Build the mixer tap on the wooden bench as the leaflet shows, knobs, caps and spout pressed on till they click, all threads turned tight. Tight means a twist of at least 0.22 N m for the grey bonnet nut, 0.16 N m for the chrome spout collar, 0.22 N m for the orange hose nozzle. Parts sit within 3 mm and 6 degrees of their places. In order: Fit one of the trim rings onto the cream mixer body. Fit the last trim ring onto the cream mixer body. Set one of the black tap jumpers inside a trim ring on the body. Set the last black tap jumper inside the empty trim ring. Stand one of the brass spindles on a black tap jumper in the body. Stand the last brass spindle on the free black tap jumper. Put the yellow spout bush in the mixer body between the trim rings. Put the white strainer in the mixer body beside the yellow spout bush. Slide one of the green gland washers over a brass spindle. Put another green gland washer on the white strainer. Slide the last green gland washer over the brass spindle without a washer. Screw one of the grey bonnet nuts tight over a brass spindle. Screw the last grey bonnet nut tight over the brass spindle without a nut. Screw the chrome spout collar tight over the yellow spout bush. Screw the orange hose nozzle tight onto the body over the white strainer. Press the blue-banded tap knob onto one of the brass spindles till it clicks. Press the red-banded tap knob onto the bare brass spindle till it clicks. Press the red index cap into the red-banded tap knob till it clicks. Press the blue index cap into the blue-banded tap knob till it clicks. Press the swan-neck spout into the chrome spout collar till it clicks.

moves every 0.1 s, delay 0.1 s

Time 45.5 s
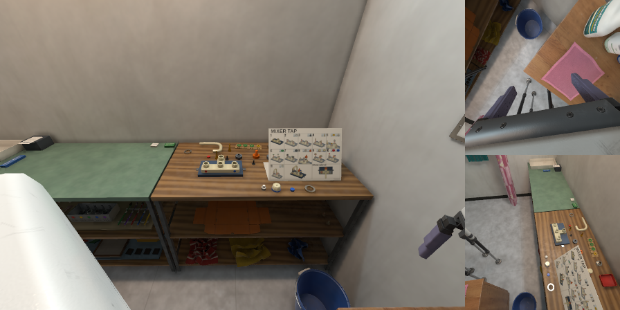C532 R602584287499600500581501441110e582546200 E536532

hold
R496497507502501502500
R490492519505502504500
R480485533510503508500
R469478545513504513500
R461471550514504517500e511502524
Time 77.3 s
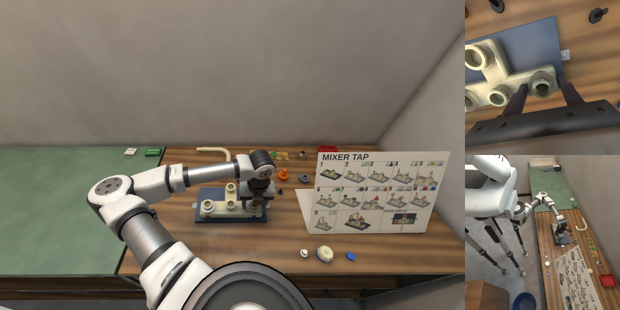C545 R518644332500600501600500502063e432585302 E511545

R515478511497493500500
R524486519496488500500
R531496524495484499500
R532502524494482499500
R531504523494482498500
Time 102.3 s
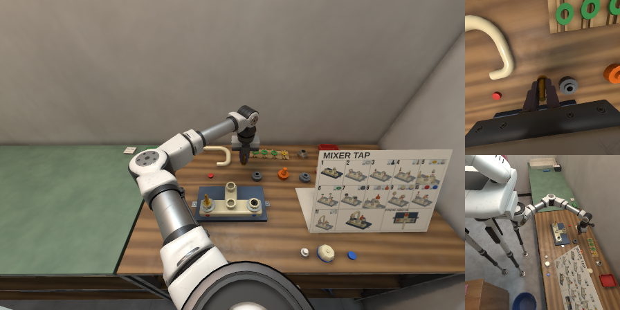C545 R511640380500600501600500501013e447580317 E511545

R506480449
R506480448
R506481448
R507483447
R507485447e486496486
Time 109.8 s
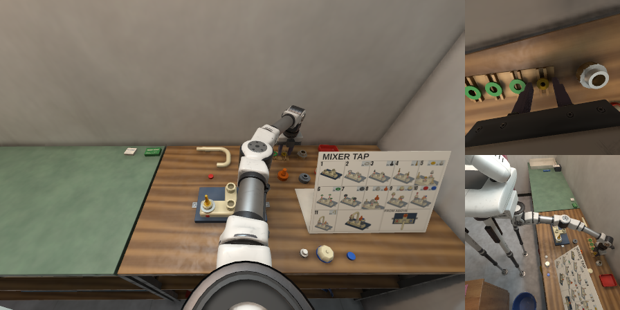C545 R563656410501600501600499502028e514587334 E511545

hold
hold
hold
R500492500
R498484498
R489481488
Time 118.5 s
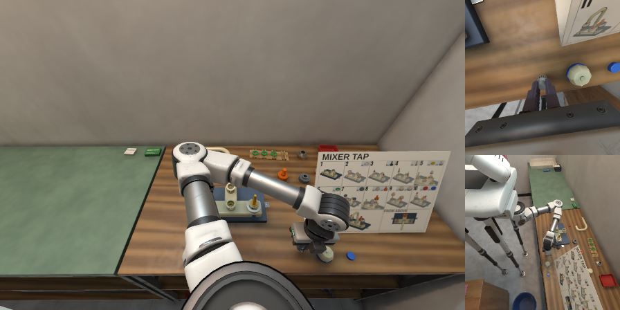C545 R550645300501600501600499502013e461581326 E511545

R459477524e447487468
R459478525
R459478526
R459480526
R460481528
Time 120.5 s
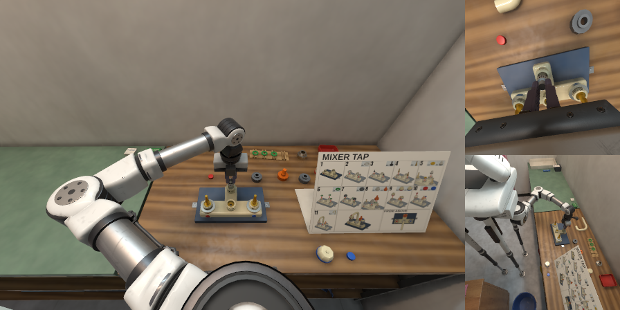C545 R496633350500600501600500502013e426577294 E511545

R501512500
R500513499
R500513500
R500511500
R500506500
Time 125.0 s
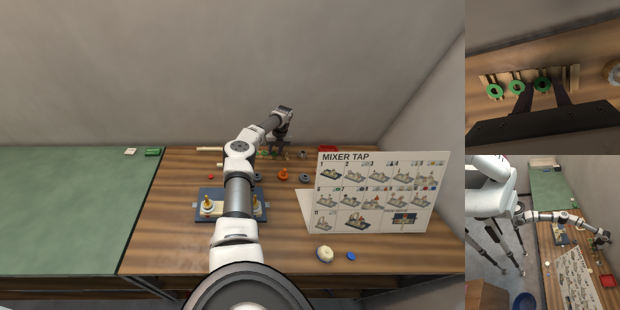C545 R550657412501600501600499502038e503587335 E511545

R500500500500500500462
hold
hold
hold
hold
hold
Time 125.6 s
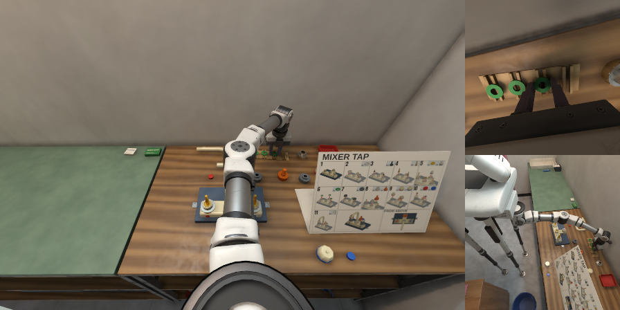C545 R550657412501600501600499502031e503587335 E511545

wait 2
R500492500
R499484497
R493477485
R487475470
R482475460
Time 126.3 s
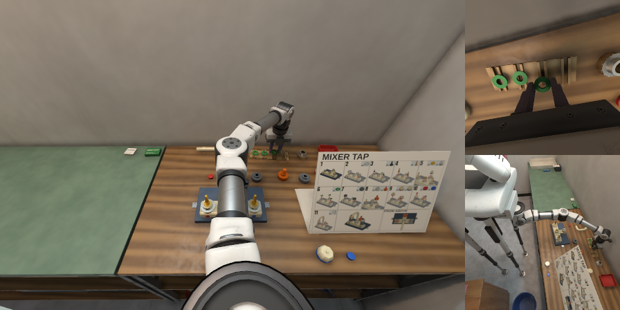C545 R548648405501600501600499502031e491583335 E511545

R481477455e447493491
R480479453
R480479454
R480479454
R480479453
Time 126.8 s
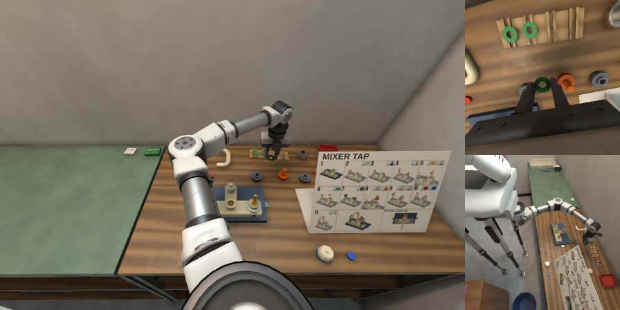C545 R538636382501600502600499502031e465578328 E511545

R480480453
R480481452
R480483452e469495480
R479484452
R479486451
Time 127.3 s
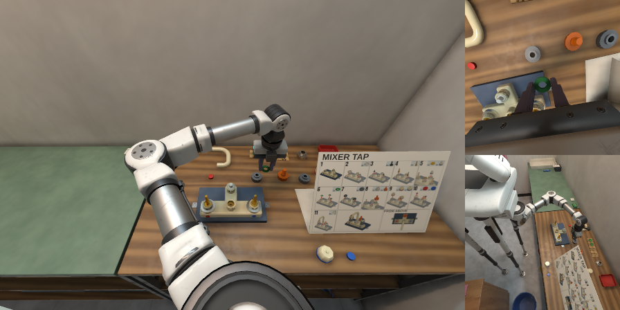C545 R528627357501600502600499502031e447575317 E511545

R479488451
R480491452
R481494455
R486501467
R492506481
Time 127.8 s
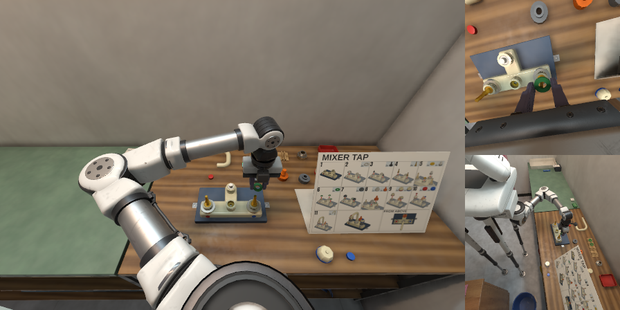C544 R518623334501600502600499502031e433573304 E511545

R497506492
R500502498499500500500
hold
R500500500
R500501500
R500505500
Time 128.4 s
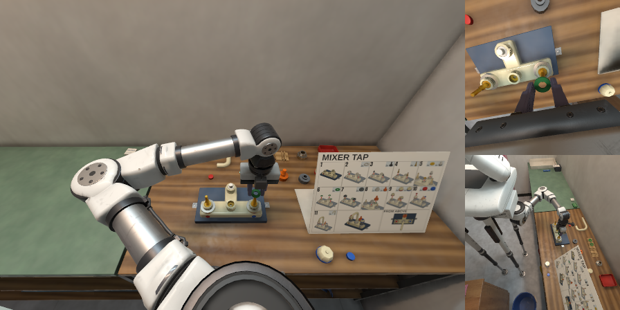C545 R517625332501600500600499502031e432574303 E511545

R501511500e501508501
R501515500e500511501
R500517500
R500521500
R500526500
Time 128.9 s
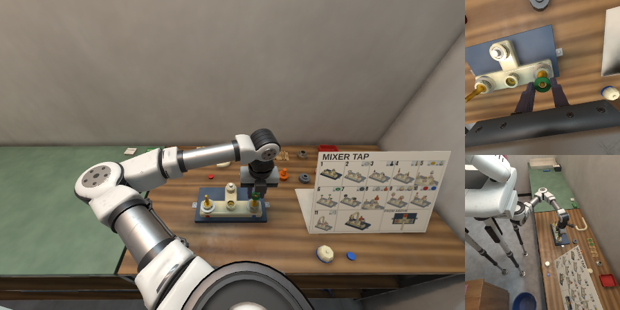C545 R517631332501600500600499502031e432578303 E511545

R500525500
R500519500
R500510500
R500503500
hold
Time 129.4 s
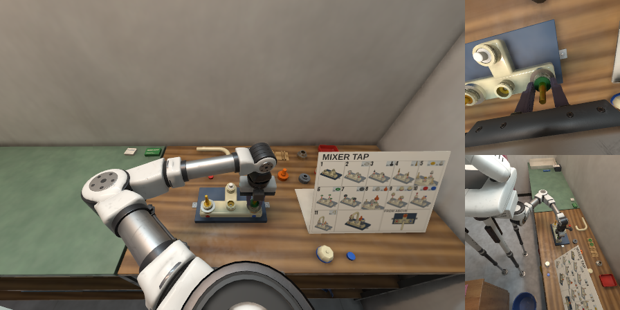C545 R518641332501600501600499502031e432582303 E511545

hold
R500500500500500500511
hold
hold
hold
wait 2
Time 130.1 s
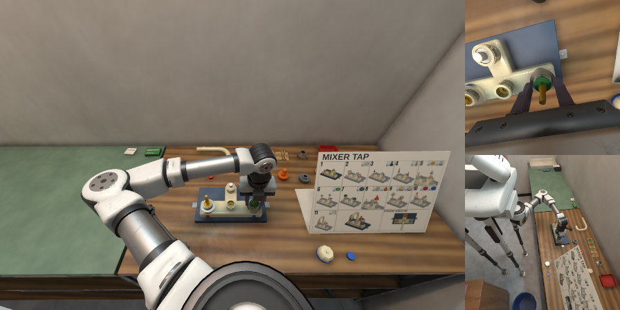C545 R518641332501600501600499502042e432582302 E511545

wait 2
R500492500
R500481501500500500505
R501466505
R503459512500498500500
R508469528500493500500e515486516
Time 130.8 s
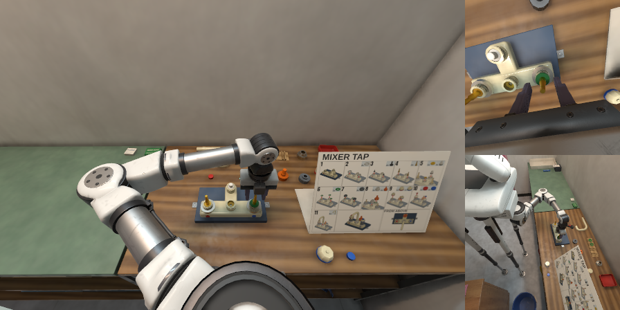C545 R518628334501600501600499503047e433575304 E511545

R512486544500488500500
R514501553500487500500
R514510555500488500500
R514515554501486500500
R514517553501483500500
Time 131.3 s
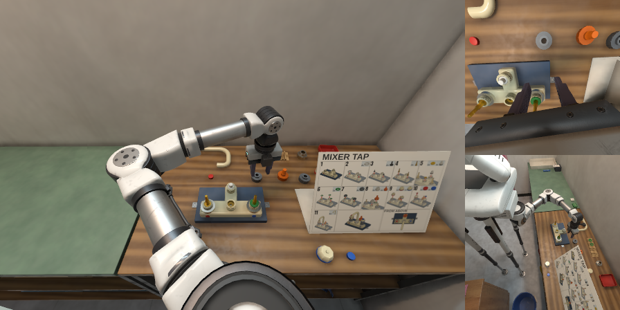C545 R525628360501600500597499525047e446575316 E511545

R514518553501483500500
R514520553501483500500
R514521553501484500500
R513522553501485500500
R513522553501485500500
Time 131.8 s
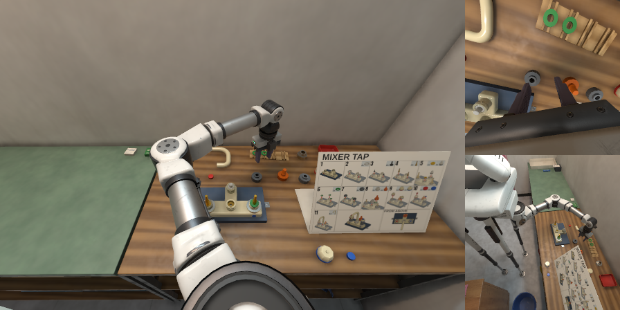C545 R532638388501600500585499553047e465579328 E511545

R513522553501485500500
R514522552501485500500
R513522548502487501500
R508521533502491501500
R503519516
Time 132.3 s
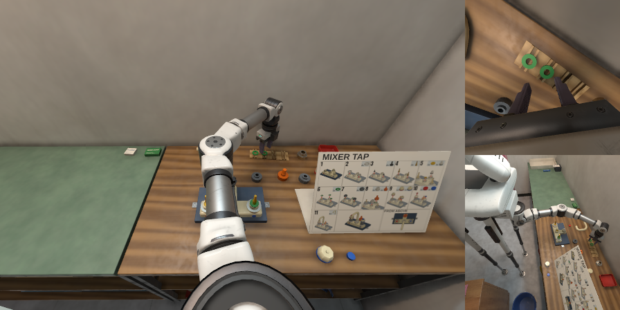C545 R538649412501600500570500571047e491583335 E511545

R500512506501499500500
hold
R500501500
hold
hold
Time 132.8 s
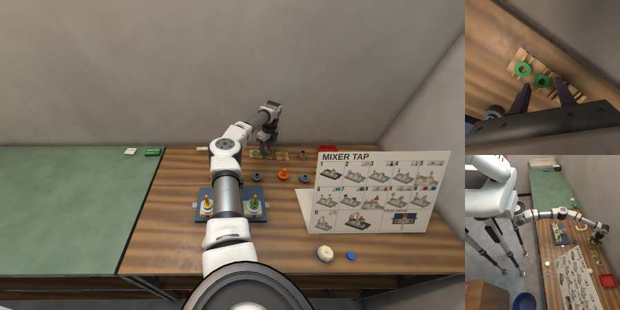C545 R538652413501600501570499572047e493585335 E511545

R500505499
R500509498
R499511498
R499510500
R500506500
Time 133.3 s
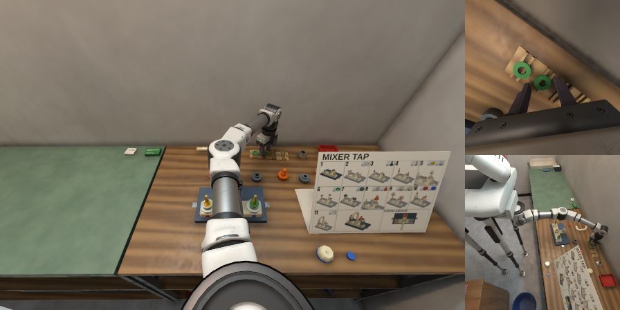C545 R538656412501600501569499572047e493587335 E511545

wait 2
R500500500500500500460
R500500500500500500460
R500500500500500500460
hold
R500500501500500500460
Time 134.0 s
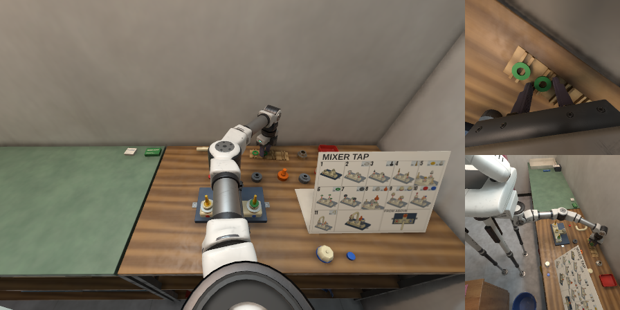C545 R538657412501600501570499572032e493587335 E511545

hold
R500500500
hold
hold
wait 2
R500492500
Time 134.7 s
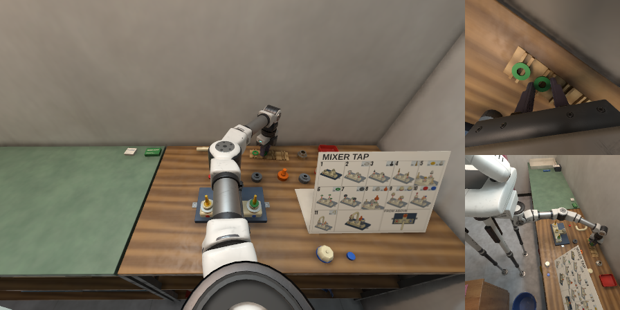C545 R538657412501600501570499572031e493587335 E511545

R498485498
R490479486500505500500
R481478473500510500500e453493493
R474479464499513500500
R472482459499514500500
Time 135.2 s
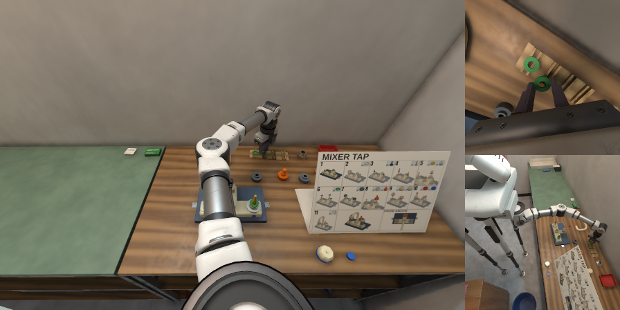C545 R533648405501600502576498565031e476583332 E511545

R471484457499515500500
R471484456499516500500
R470484457499517500500
R471485457499518501500
R472487458498518501500
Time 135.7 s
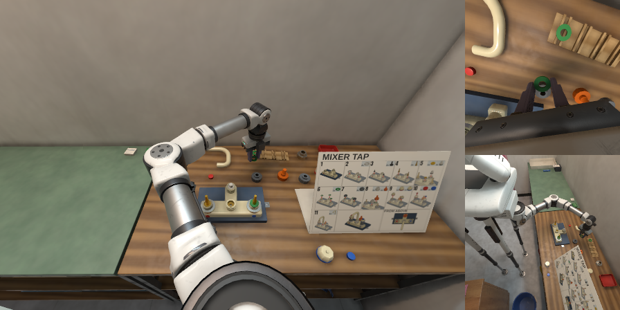C545 R518639383501600502591499541031e450579319 E511545

R472488459498518500500
R471489458499516500500e463498469
R471490457499513500500
R471492458499512500500
R473495461499512500500
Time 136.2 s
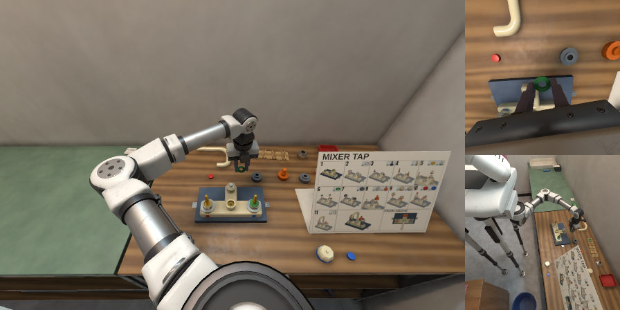C545 R505633363500600501599499516031e435577306 E511545

R480501471499509500500
R489506483499506500500
R496506492
R498503498500501500500
hold
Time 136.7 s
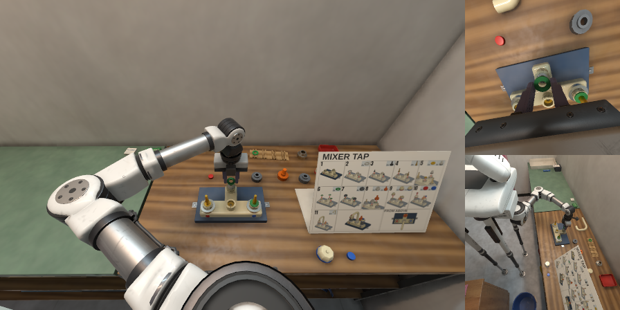C545 R496633350501600501600499502031e426577293 E511545

R500500500
hold
R501504500
R500509499
R500512499
R500512500
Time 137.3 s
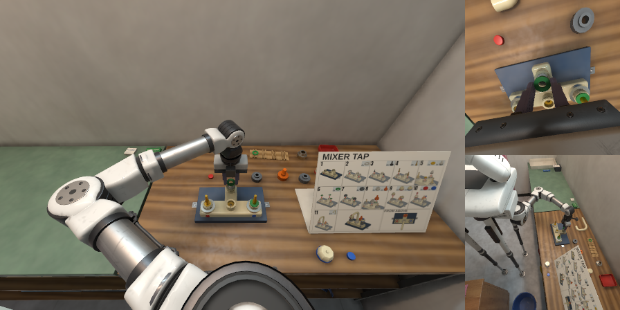C545 R496636350500600501600499502031e425578293 E511545

R500511500
R500510500
R500506500
hold
hold
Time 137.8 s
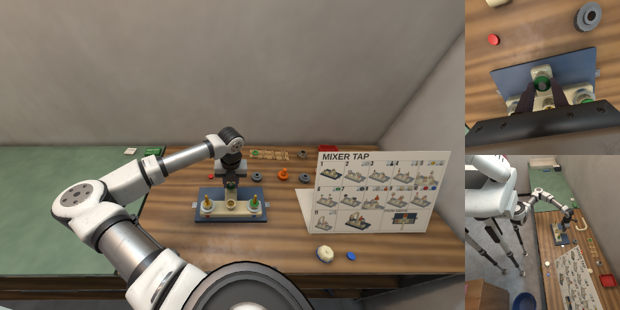C545 R496640350501600501600499502031e426580293 E511545

R500501500500500500511
hold
hold
hold
hold
hold
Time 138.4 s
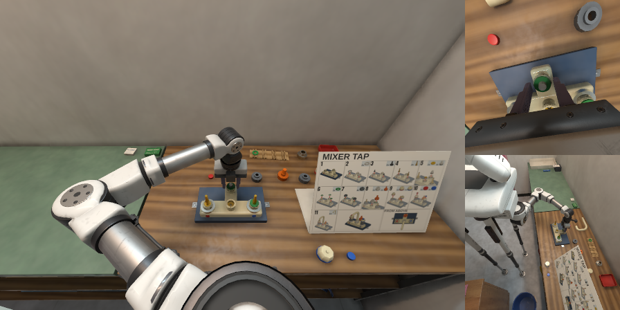C545 R496641350501600501600499502042e426580293 E511545

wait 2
R500493500
R501485502500500500505
R506482513
R512483526e516495523
R518492537
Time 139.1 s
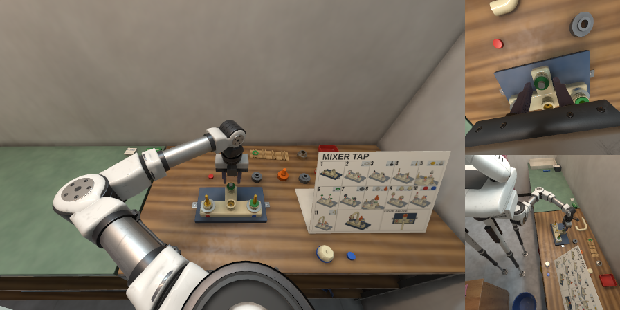C544 R498634355501600501600499502045e429577298 E511545

R522502543
R522508545
R522510545
R522512545
R523513545
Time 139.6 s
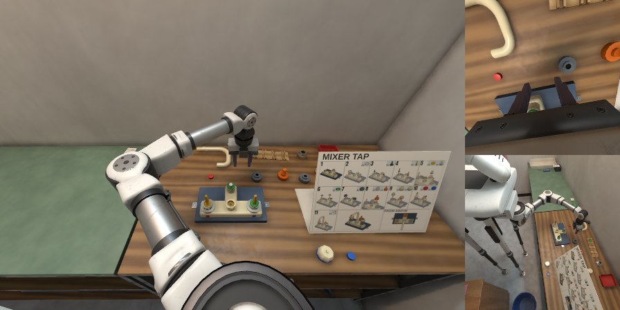C545 R510637378501600500600499502047e445579316 E511545

R522513545
R522513545
R522514545
R522515545
R521515544
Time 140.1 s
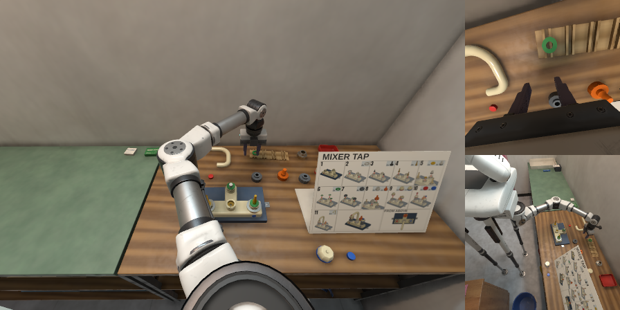C545 R521644402501600499600499502047e469581329 E511545

R518515539
R512516525
R505515512
R500509504
hold
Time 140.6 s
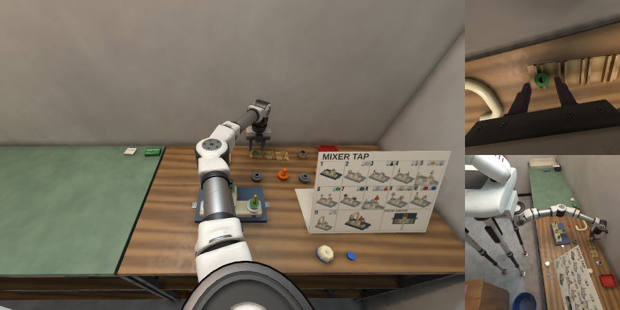C545 R526652413501600500600499502047e485585334 E511545

R500501500501500500500
hold
hold
R499505500
R499509499
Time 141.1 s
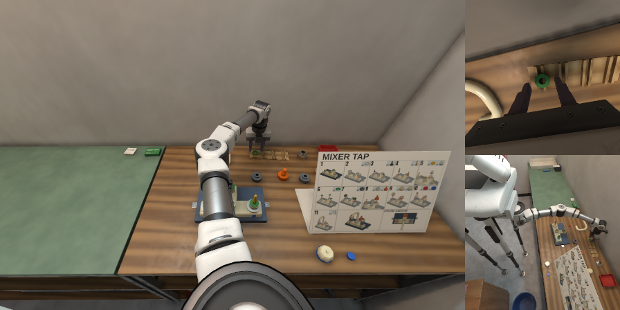C545 R526652413501600501600499502047e484585334 E511545

R499511499
R500510500
R500506500
hold
hold
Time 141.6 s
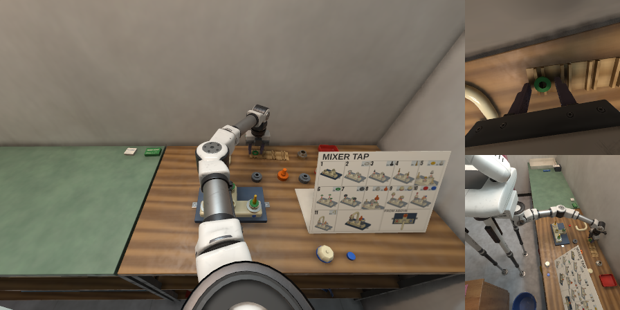C545 R526656413501600501600499502047e485587333 E511545

R500500500500500500460
R500500500500500500460
R500500500500500500460
hold
R500500500500500500460
R500500500500500500490
R500500500500500500490
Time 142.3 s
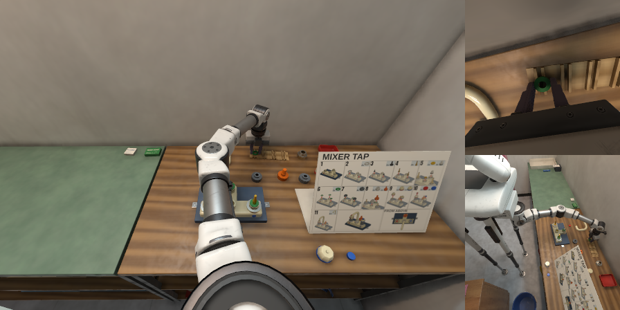C545 R526656413501600501600499502031e484587333 E511545

R500500500500500500490
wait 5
R500492500
R499484498
R491478487
R483477473
R476477464e447491483
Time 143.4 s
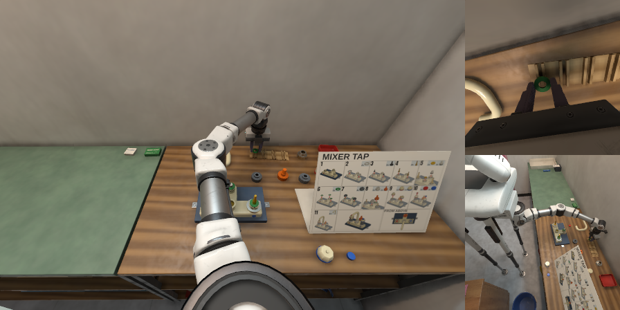C545 R524650409500600501600500502031e474583331 E511545

R474480459e447495478
R473482457
R473481457
R472482456
R472481457
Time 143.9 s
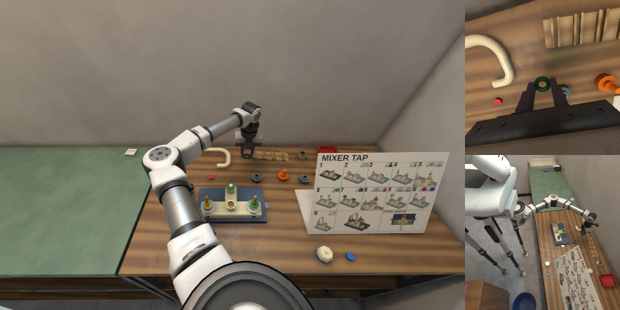C545 R511640388501600502600499502031e449580318 E511545

R473482457
R473482457
R472483457
R472484456
R472486456
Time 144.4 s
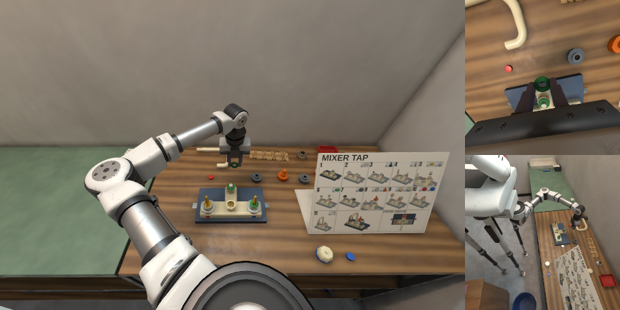C545 R496630365501600502600499502031e430575300 E511545

R472487455e473497458
R472488455e476499457
R472490455
R472492457
R474498459
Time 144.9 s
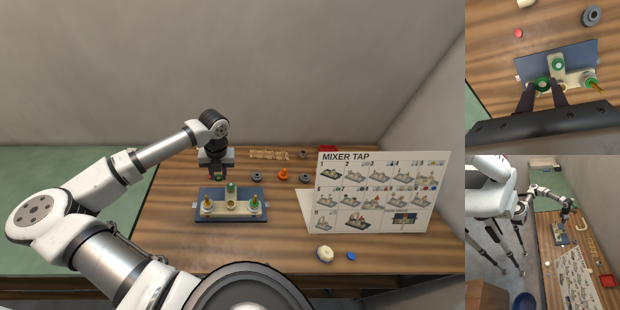C545 R482623342500600502600500502031e417573276 E511545

R482502470
R489506483499500500500
R495506493
hold
hold
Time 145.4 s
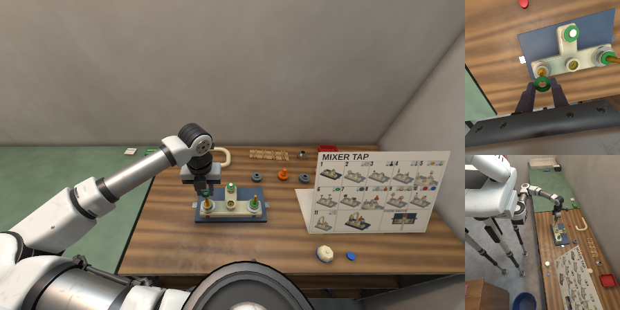C545 R475624330501600501600499502031e414575265 E511545

hold
R500505501
R500511501
R500515500
R500517500
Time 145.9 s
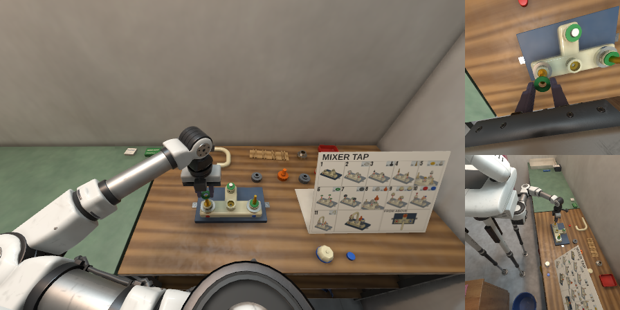C545 R475628331500600501600500502031e414577265 E511545

R500521500
R500525500
R500524500
R500519500
R500510500
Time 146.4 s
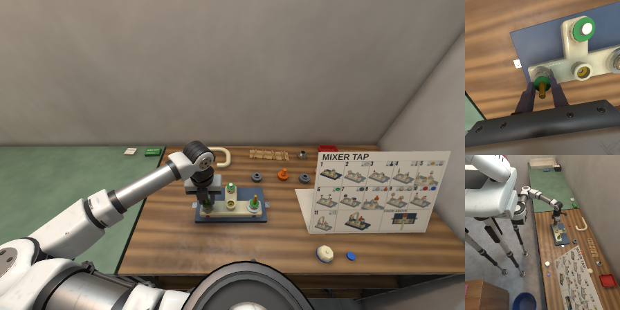C545 R475640331500600501600499502031e414582264 E511545

hold
R500500500
hold
R500500500500500500511
hold
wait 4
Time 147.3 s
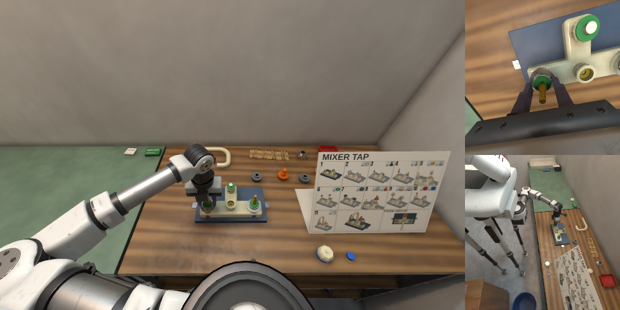C545 R475641331500600501600500502042e414582264 E511545

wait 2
R500492500
R500483501e501495503
R502469502
R505461504499497500519
R514467512500486500500
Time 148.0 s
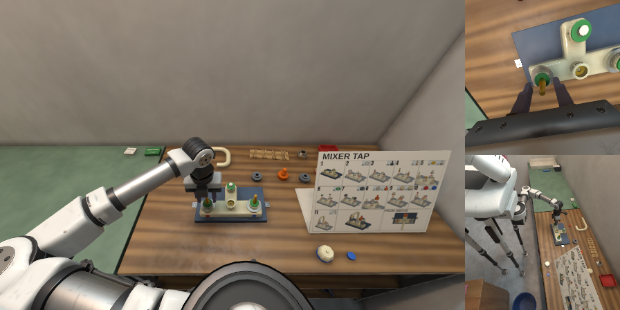C545 R476630331500600501600500502042e414576266 E511545

R524480520501474500500
R533491526501466501500
R537497529501463501500
R538500531501462501500
R538501531501462500500
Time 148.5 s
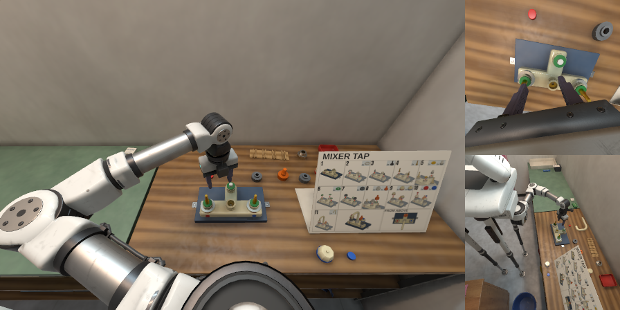C545 R490622344499600502585500553061e423569289 E511545

R538500531502461500500
R538500531502461501500e532496542
R538500530501462501500
R538500530501462501500
R538501529501462501500
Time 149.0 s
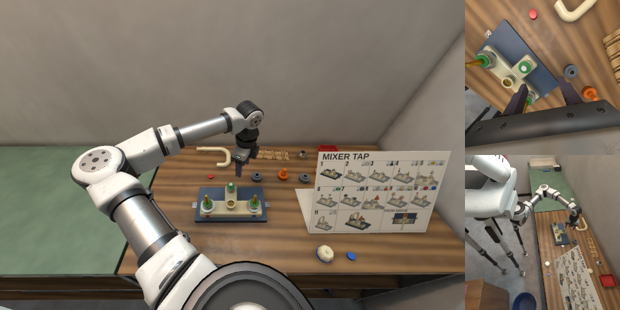C545 R511623360497600501531501595061e441566311 E511545

R538502527501462501500
R538503524501462501500
R539504521501461501500
R539506518501462500500
R539509515501462500500
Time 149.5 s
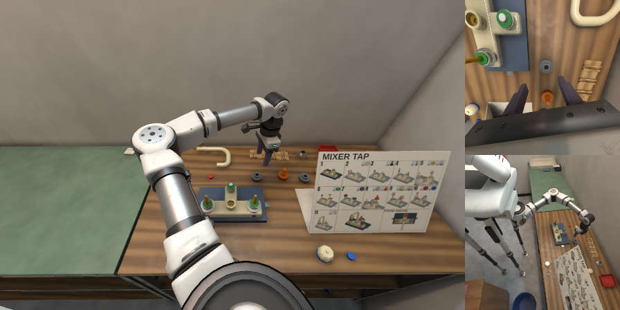C545 R531625373495600497461501592061e462566326 E511545

R541511511500463501500
R543513508500465501500
R546517505501467500500
R548519501501468500500
R549522496500468500500
